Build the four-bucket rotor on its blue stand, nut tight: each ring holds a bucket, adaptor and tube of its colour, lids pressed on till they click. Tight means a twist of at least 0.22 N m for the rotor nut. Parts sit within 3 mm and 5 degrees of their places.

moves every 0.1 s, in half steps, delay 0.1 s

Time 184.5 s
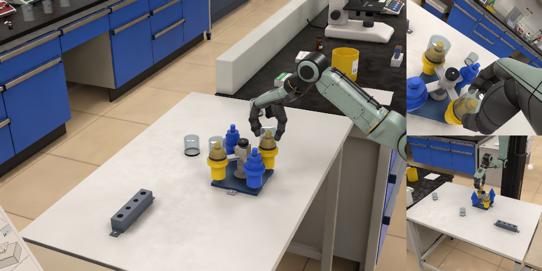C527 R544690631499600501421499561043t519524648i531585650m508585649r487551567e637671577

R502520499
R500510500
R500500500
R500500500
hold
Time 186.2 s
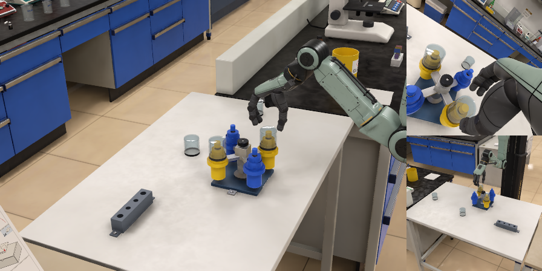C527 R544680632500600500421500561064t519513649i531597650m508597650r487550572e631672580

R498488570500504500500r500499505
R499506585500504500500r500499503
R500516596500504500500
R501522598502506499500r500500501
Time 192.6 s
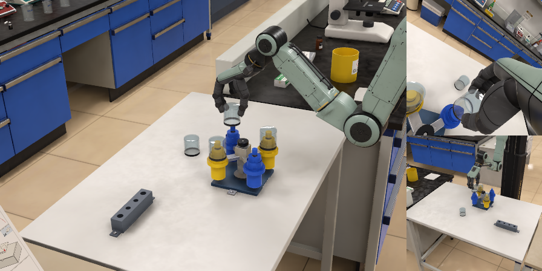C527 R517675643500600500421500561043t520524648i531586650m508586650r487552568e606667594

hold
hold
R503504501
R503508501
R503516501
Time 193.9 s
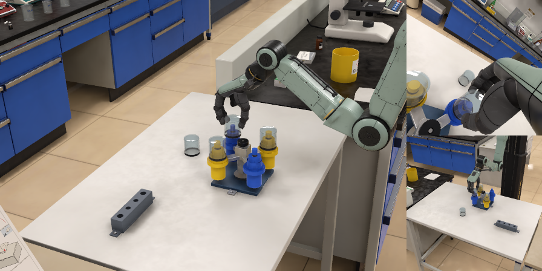C527 R518686643500600500421500561043t520524648i531586650m508586650r487552568e612669591

R499518503
R501518502
R500516500
R500516500
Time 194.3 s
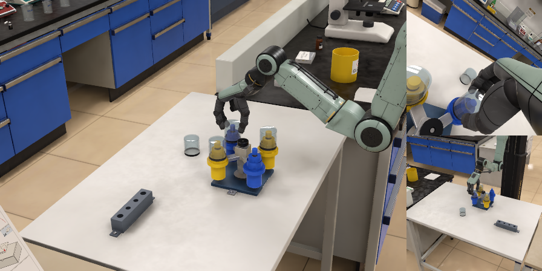C527 R517690643500600500421500561043t520524648i531586650m508586650r487552568e613669591

R500522500
R500524500
R500524500
hold
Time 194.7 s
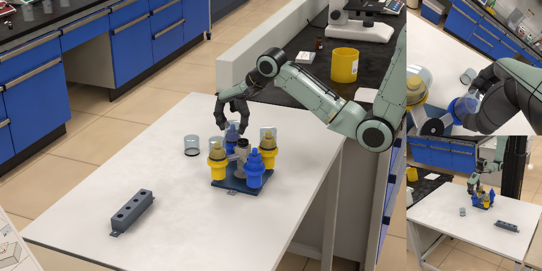C527 R517690643499600501421499561043t520523648i531586650m508585650r487552568e613669590

R501520502
R501510502
R501500502
R501500502
hold
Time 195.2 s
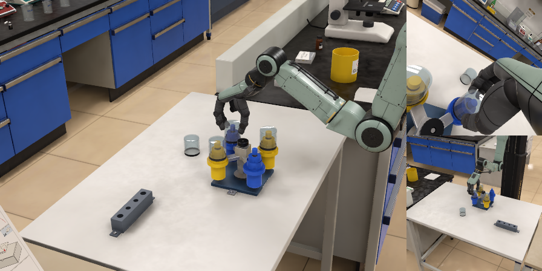C527 R517690643500600500421500561043t520523648i531586650m508586650r487552568e613669591

hold
R500500500t501512498i499494499m500494498
Rt500499500i500499500m500499500
R500498500i500501500m500501500
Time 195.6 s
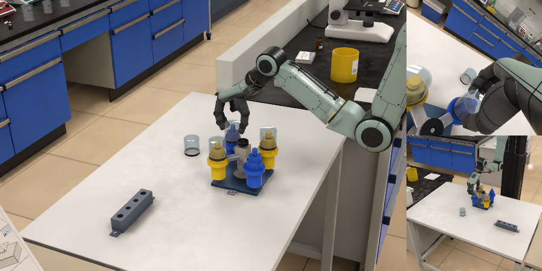C527 R517690643500600500421500561043t520523648i531586650m508586650r487552568e613669591

R500496500
R500492500t500500499i500501500m500501500
R500486500t500499500i500501500m500501500
R500468500t500496500i500505500m500505500r500500501
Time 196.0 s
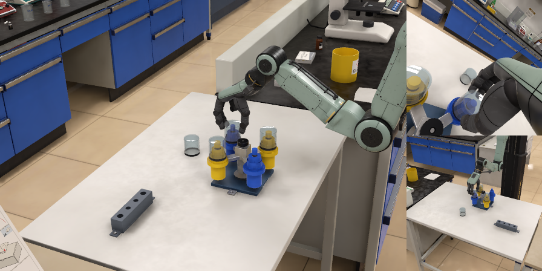C527 R517689643500600500421500561048t520521648i531588650m508587650r487552568e612669591

R498452501t500492501i500509500m500510500r500498505
R492446506t500490500i500511500m500512500r500499506
R484448512t500491500i500510500m500510500r500499506
R470464521t500496500r500499506
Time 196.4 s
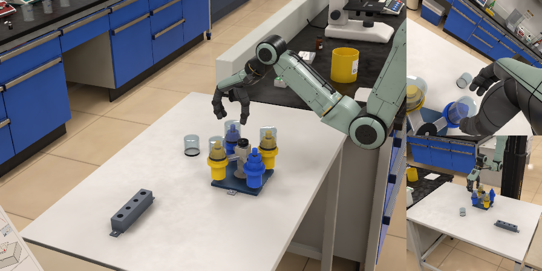C527 R516678644499600500421499561067t520512649i531598650m508598650r487550573e606667594

R457486530r500498505
R445512538
R435532545r500499502
R432544547
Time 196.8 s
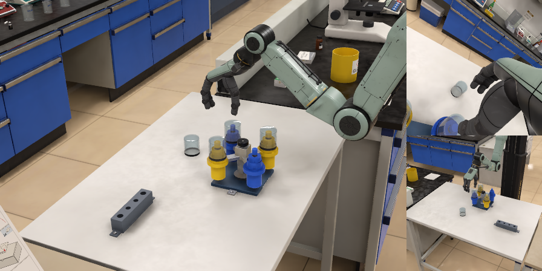C527 R508676650500600500421500561074t520509649i531602650m508602650r487549579e598663599

R432552547
R433560546
R438566541
R451566533
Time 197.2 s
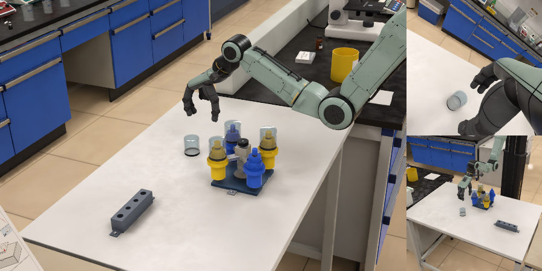C527 R492688660501600499421501561073t520509649i531602650m508602650r487548580e589658605

R467562523
R482552513
R492538506
R499522503
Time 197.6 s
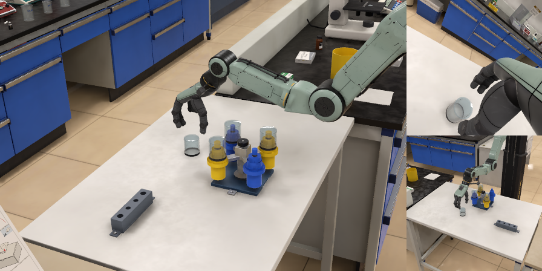C527 R484701666501600499421501561073t520509649i531602650m508602650r487548580e584654608

hold
hold
hold
R499526498t500503500i500497500m500496500
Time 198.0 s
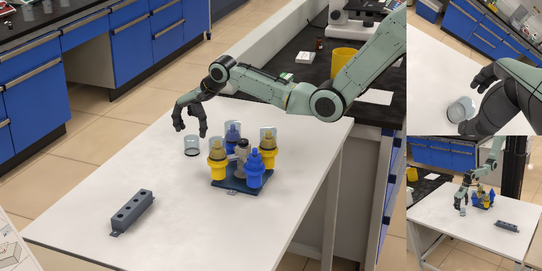C527 R484704666500600500421500561073t520509649i531602650m508602650r487548580e585655608

R499550498t500507500i500493500m500493500
R502548499t500510500i500490500m500490500
R500532500t500511500i500489500m500489500
R500518500t500510500i500489500m500489500
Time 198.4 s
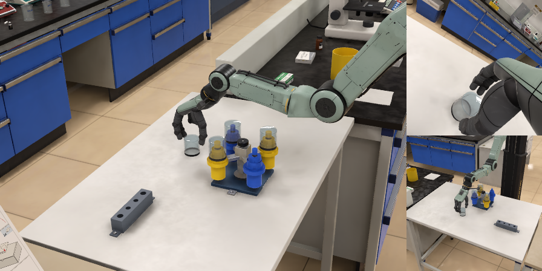C527 R484711666500600500421500561061t520515649i531596650m508596650r487548580e585655608

R500508500t500510500i500489500m500489500
Rt499500500i500494500m500498500
Rt500503499i499498499m500498498
Rt501513497i499495498m500494497r500501497
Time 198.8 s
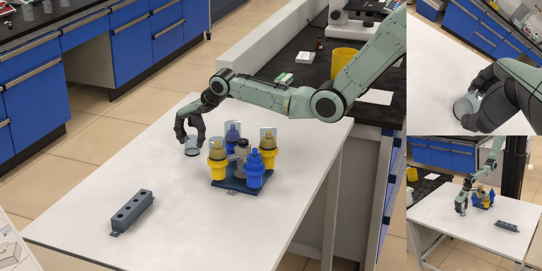C527 R484714666500600500421500561045t519522649i532586651m508586651r487548580e585655608

Rt502523495i498492497m500490496r500500496
R500496500t502523495i499490498
R500476500t502523495i499488498m499488497r500500497
R501452497500498500500r500500497
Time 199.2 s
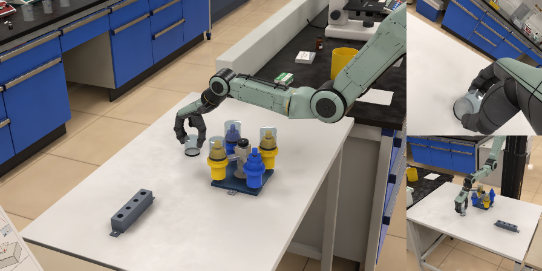C527 R484713666500600500421500561043t520524648i531586650m508586649r487548576e585655607

R504430494r500500497
R507420492500498500500r500501497
R511418486499494498500r500501497
R515422481499492498500
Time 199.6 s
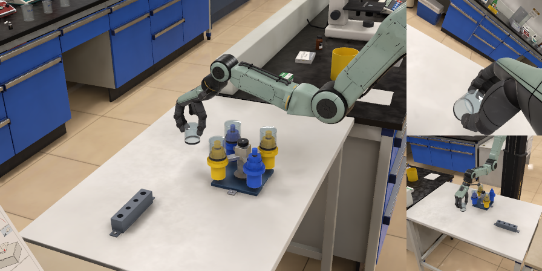C527 R485700665499600500420499560043t520523648i531585650m508585650r487549572e586655607

R520426472499492498500r500501497
R525432465499490498500
R531440458499486498500
R537448453499484498500r499502498
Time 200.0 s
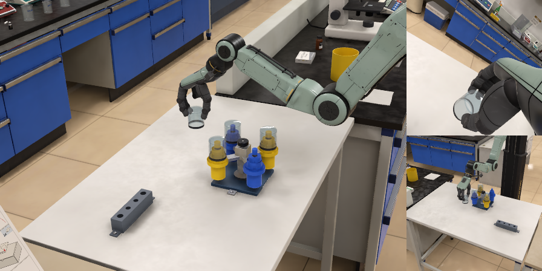C527 R489683659500600501416499555043t520523648i531585650m508585650r487550569e587657606

R541458447499482498500
R543464441499480498500
R548472434497478499500
R554480429497476499500
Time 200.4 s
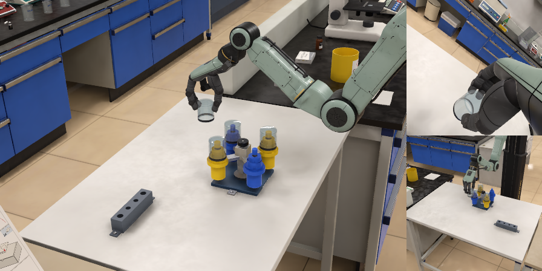C527 R498673648499600501410499543043t520523648i531585650m508585650r486552567e592660602

R559488425499476498500
R562494421499474498500
R563496418498472496500
R562496417498472496500
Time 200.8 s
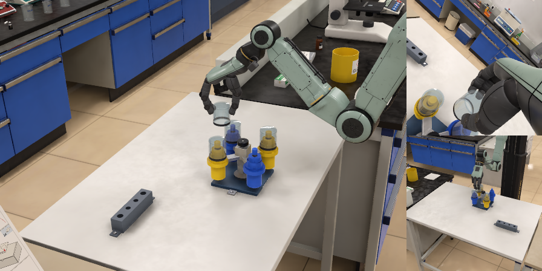C527 R511670631499600501404498526043t520523648i531585650m508585650r486552567e602665596

R562496417497472499500
R562500421497474499500
R554508429498478496500
R544516441498480496500
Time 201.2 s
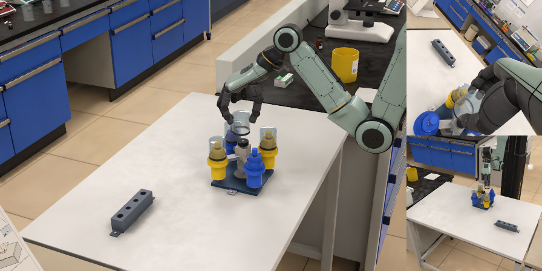C527 R524669613499600501400499506043t520523648i531585650m508585650r486552567e614669588

R528526462497486499500
R515530481497494499500
R506520495
R502506499
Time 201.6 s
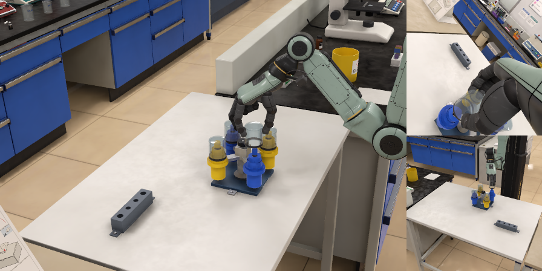C527 R532675604500600500400500496043t520523648i531585650m508585650r486552567e624671583

hold
hold
R499504498
R501508497
R502516499
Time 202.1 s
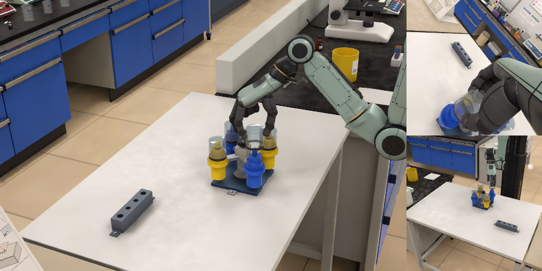C527 R532675604500600500400500496043t520523648i531585650m508585650r486552567e624671583

R502524499
R500526500
R500526500
R500526500
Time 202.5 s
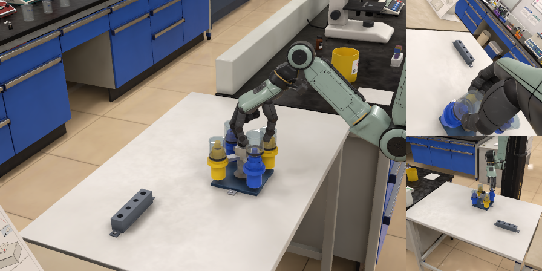C527 R532681604500600500400500496043t520523648i531585650m508585650r486552567e628671582

R500526500
R500522500
R500520500
R502520499
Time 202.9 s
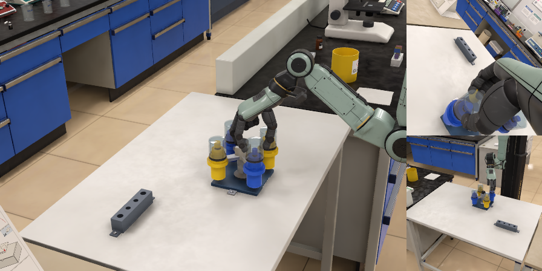C527 R532686604500600500400500496043t520523648i531585650m508585650r486552567e630672581

R502518499
R500516500
R500516500
R500516500
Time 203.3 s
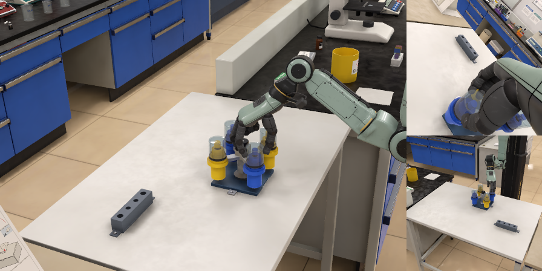C527 R532690604500600500400500496043t520523648i531585650m508585650r486552567e632672580

R500520500
R500520500
R502522499
hold
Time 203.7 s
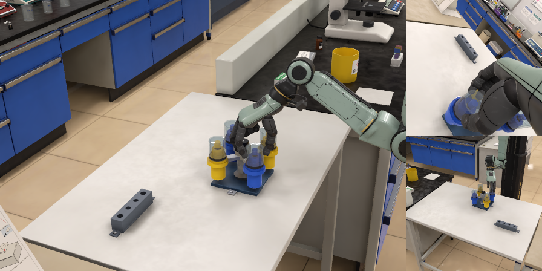C527 R532690604499600500400499496042t520523648i531584650m507585649r486552567e633672579

R500518500
R500508500
R500498500
R500498500
